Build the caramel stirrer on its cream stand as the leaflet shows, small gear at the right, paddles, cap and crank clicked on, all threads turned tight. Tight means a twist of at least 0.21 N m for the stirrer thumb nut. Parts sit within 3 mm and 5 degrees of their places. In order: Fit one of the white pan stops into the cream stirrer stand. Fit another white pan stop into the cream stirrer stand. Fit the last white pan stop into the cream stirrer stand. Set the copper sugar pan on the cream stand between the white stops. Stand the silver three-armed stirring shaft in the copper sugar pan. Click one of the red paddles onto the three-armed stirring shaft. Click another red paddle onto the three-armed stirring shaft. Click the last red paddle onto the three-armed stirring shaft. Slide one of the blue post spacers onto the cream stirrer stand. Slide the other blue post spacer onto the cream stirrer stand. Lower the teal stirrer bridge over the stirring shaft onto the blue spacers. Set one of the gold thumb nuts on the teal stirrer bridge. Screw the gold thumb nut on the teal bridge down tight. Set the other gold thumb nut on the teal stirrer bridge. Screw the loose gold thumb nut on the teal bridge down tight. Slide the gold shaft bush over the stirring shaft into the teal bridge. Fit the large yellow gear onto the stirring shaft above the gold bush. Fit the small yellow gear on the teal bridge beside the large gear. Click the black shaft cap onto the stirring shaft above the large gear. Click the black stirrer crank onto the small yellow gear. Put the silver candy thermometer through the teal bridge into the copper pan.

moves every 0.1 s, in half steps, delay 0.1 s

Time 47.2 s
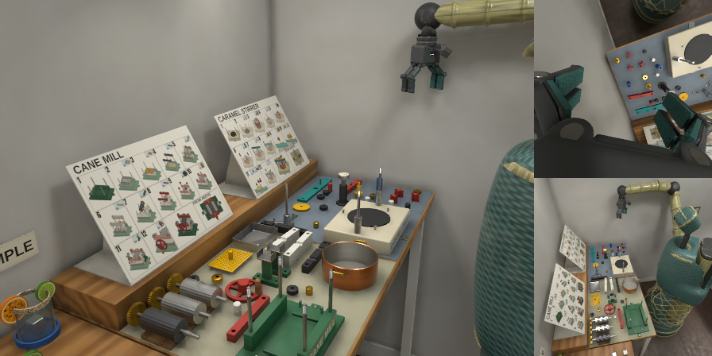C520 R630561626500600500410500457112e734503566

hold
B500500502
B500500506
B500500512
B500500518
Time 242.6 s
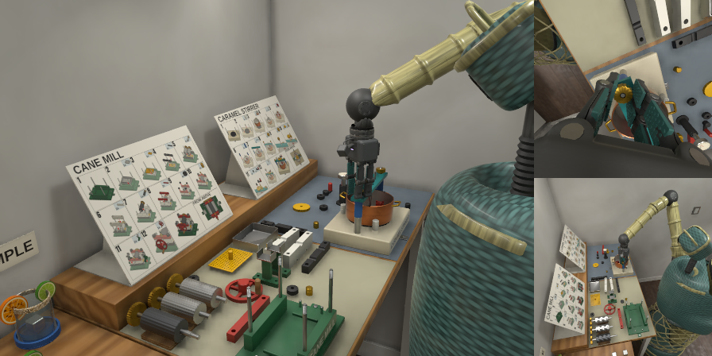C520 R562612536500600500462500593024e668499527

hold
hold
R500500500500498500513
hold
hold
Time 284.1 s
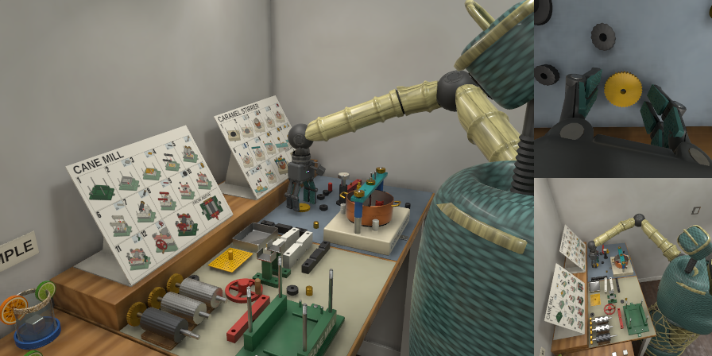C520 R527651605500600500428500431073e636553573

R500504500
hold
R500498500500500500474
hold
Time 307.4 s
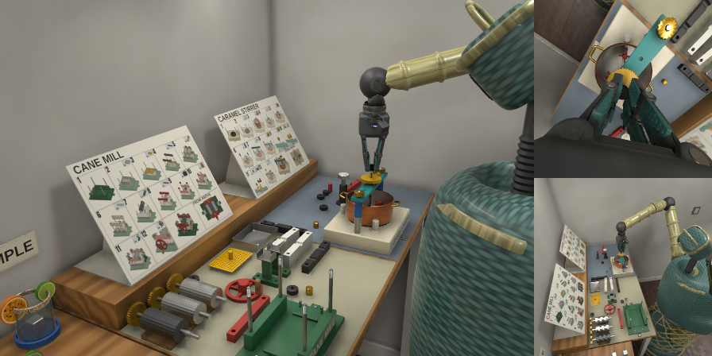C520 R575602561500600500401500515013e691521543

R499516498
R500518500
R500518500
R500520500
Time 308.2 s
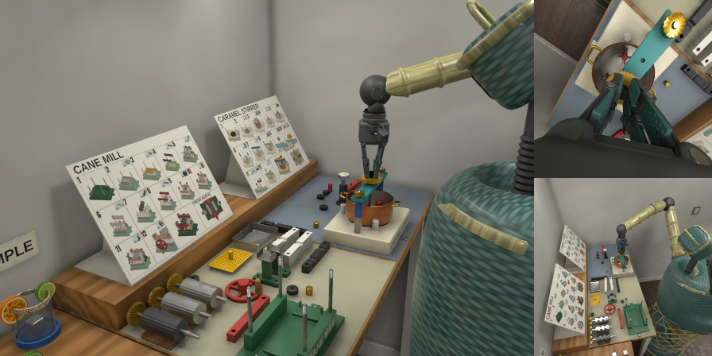C520 R575607560500600501401499515013e691522544

R500536500
R500524500
R500512500
R500506500
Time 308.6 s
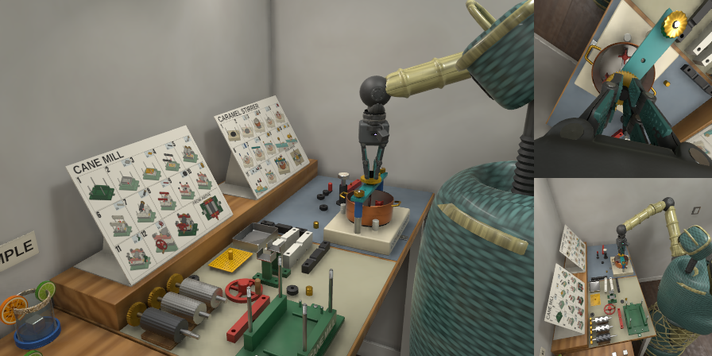C520 R575607560500600501401500515012e691522544

R500500500
hold
hold
R500500500500500500515
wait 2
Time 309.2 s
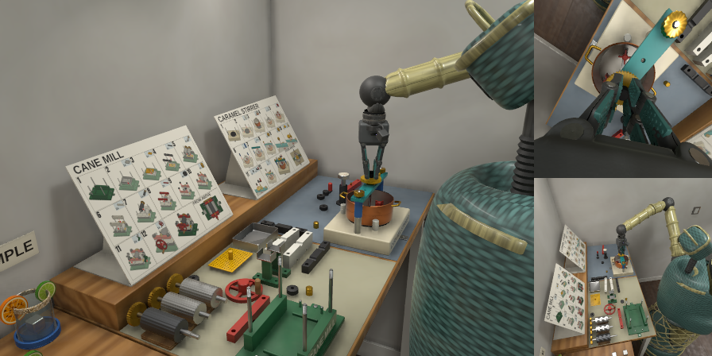C520 R575607561500600500401500515019e691521544

hold
R499496498
R499480498
R498460501500500500510e505494493
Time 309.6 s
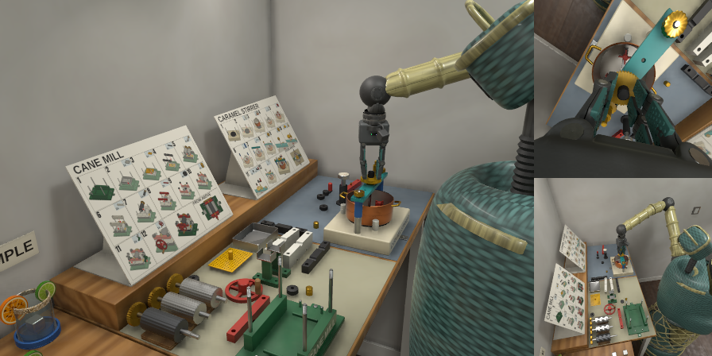C520 R575607561500600500401500515028e691521544

R497442506500502500500e504492491
R495434512500504500500e500486487
R491436525500506500500e492484489
R486444537500508500500e484486495
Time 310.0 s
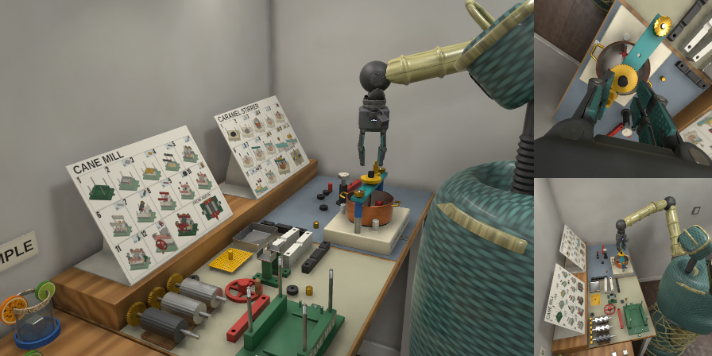C520 R575594563500600500401500517038e691518541

R481454553499508498500e474490503
R479464566499508498500e465494507
R475474580500508500500e459498513
R472482590502510499500e451500519
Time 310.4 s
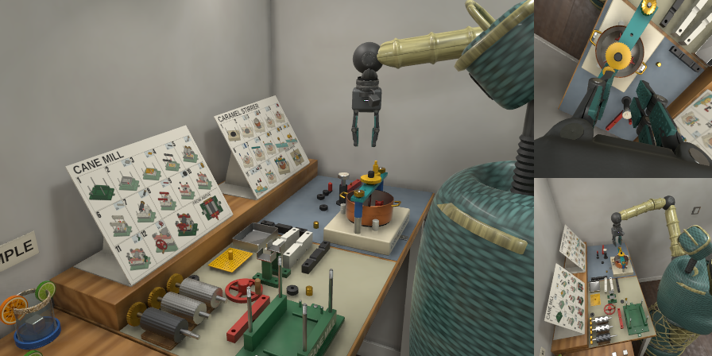C520 R571584575500600499403500523038e684517543

R468492597503510501500e447504524
R466500598503510501500e444508526
R469502599502510499500e440510528
R470502596502510499500e437514527
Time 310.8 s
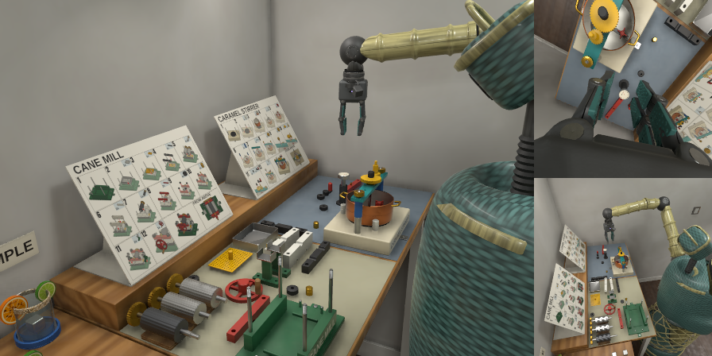C520 R564582597500600499405500530038e671519549

R471506589503510501500e444516526
R474512578503508501500e449518523
R479520566503508501500e457518521
R481530558503508501500e461520521
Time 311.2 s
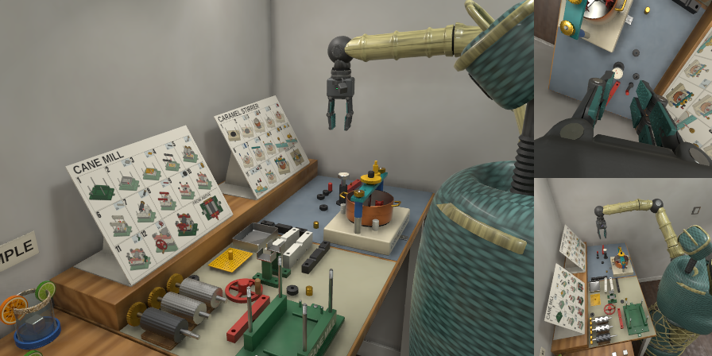C520 R558584615500600499407501537038e660523554

R483542552503506501500e465524523
R483552548502506499500e468528524
R484564543502508499500
R489570538503508501500
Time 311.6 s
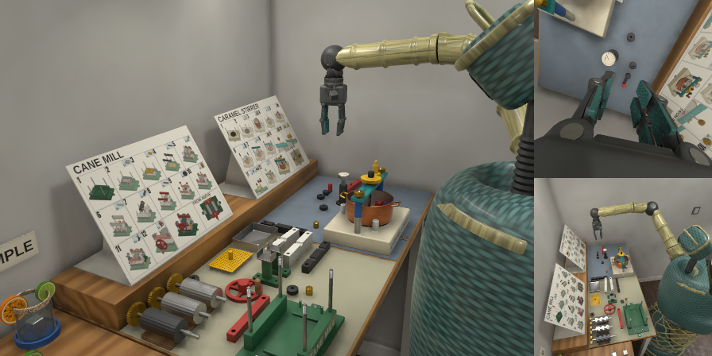C520 R554594627500600499409501542038e652528559

R491580530501508502500
R493588524501510502500e484538525
R493598520502510499500e486540525
R495602516502510499500e487538523
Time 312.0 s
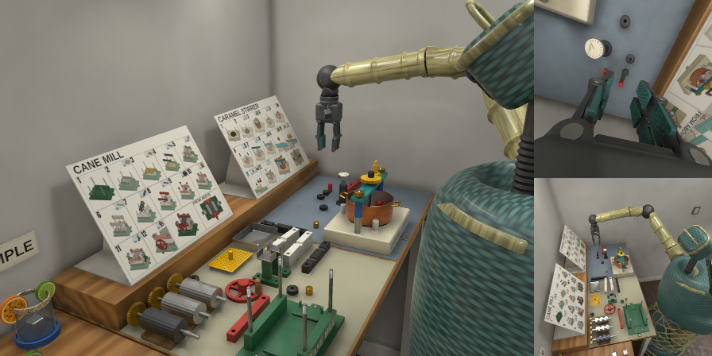C520 R552612633500600500412500548038e648536565

R497596511501510502500e488534520
R498592505501510502500e492534518
R498576501e492526515
R498556501e495520512
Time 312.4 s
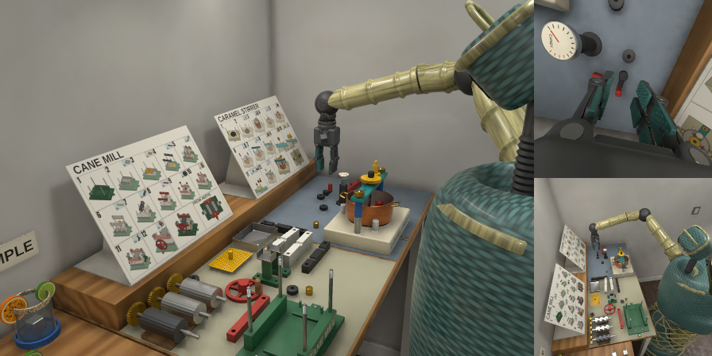C520 R552633636500600500416500554038e646543568

R499528498e497512506
Re501504502
hold
R500498500
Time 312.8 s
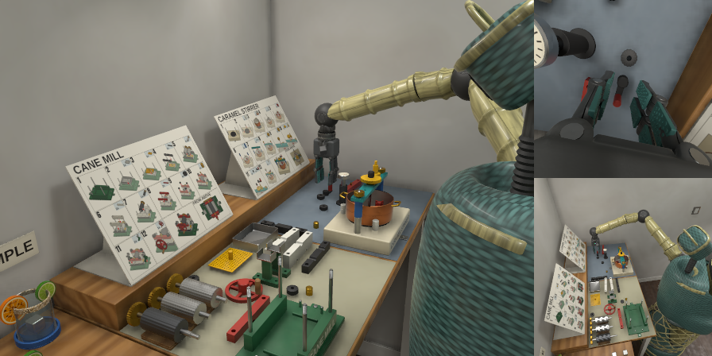C520 R552639636500600500416500554038e645545569

R500502500
R500512500
R501524497
R499538498
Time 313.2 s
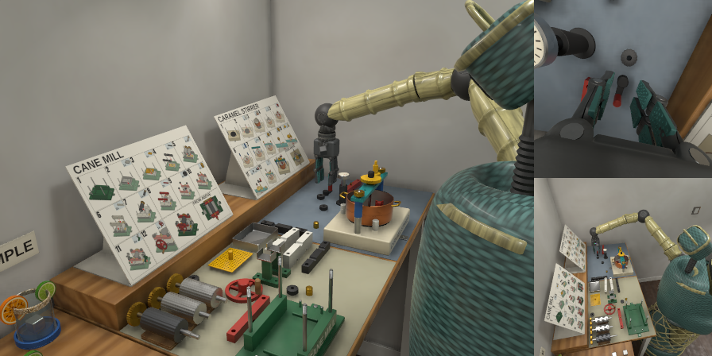C520 R552640636500600500416500554038e645545569

R499546498
R499540498e496518509
R499528498e499516507
R501516497e500510504
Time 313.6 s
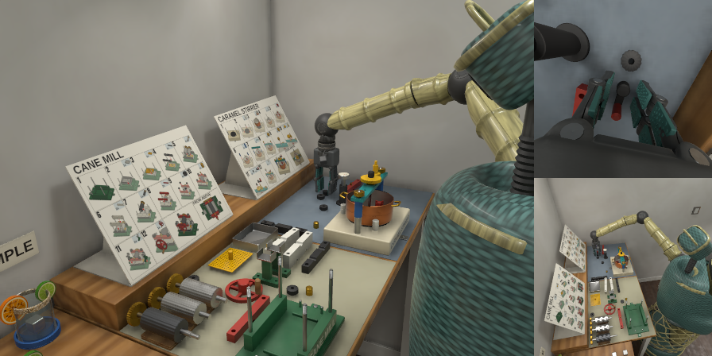C520 R552649636500600500416500554038e644549571

hold
hold
R499498498500500500462
hold
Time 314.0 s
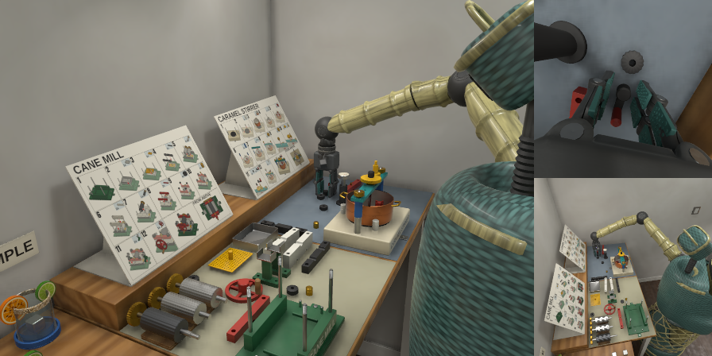C520 R552651635500600500416500554038e644550572

hold
hold
R500496500
R500478500
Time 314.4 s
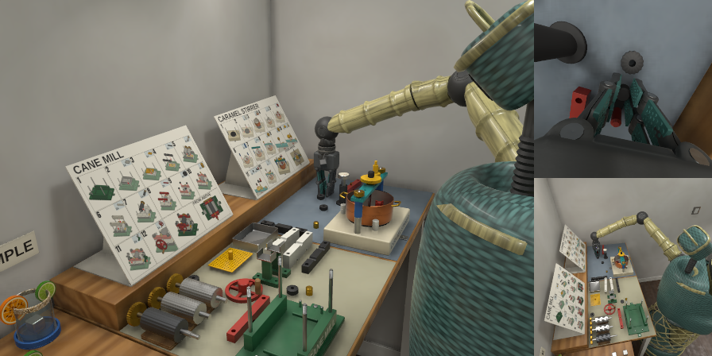C520 R552651635500600500416500554017e644550572

R499456498
R500428496e509472488
R500406496e514466483
R502394492500498500500e514458479
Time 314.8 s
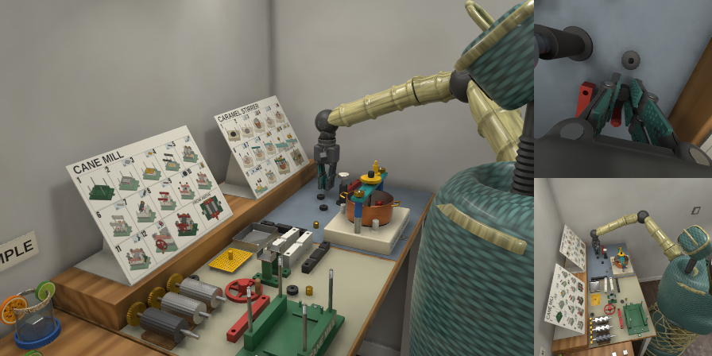C520 R552639635500600500416500554017e646544569

R505392488e514458476
R508394482499498498500e518458474
R510400476499498498500e521460475
R512408471
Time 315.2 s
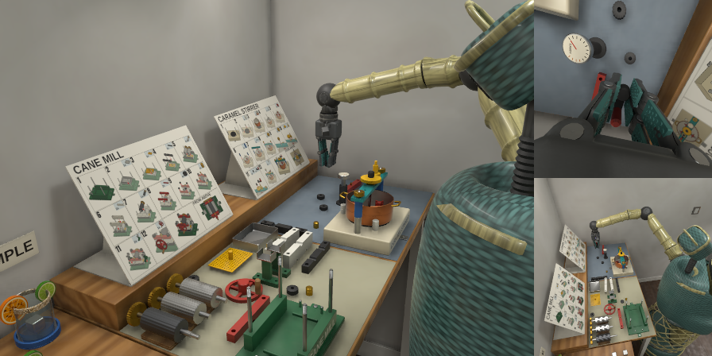C520 R553616632500600500415500553017e651534563

R515418465500498500500
R517430459
R520438453499498498500e537470476
R522452447
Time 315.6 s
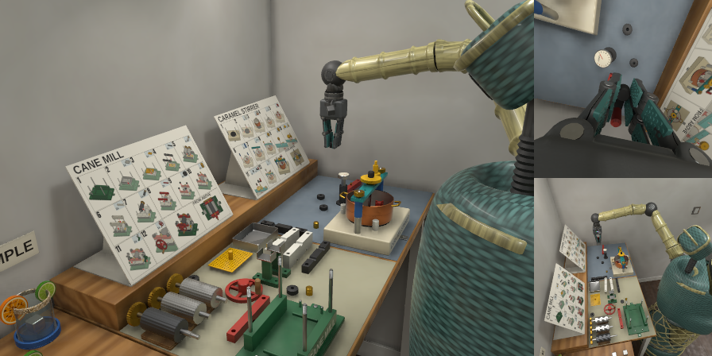C520 R556601625500600501415499552017e655527558

R523464442497498499500
R527476433e552480474
R533484426e559482475
R538492416500498500500e566482471
